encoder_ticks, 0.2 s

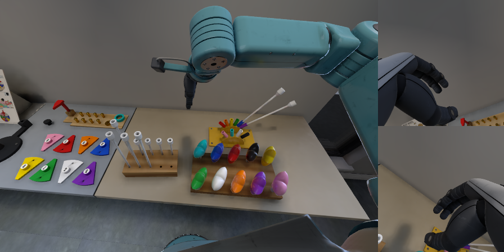R joints 103 33 -84 119 64 -96 103, 469 -98 355, 4 14 -99, 95 -30 0, 35, tips 15 22 124, 24 72 126, 7 72 126. L joints 114 44 -44 90 63 -105 32, 508 300 656, 35 0 -94, -94 0 -35, 36, tips 15 -21 124, 24 -72 125, 7 -72 125. Torso joints 370. Base. Head -13 48. Camera 125 -18 624, 65 -15 -74, -23 -97 0
3225,2427,1088,3406,2771,950,3220,35,15,22,124,24,72,126,7,72,126,3342,2550,1543,3076,2761,850,2411,36,15,-21,124,24,-72,125,7,-72,125,370,0,0,2048,1900,2593

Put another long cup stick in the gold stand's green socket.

3234,2290,1084,3338,2779,896,3264,36,15,21,124,24,72,126,7,72,126,3341,2550,1543,3077,2761,850,2411,35,15,-22,124,24,-72,125,6,-72,125,370,0,0,2048,1900,2593
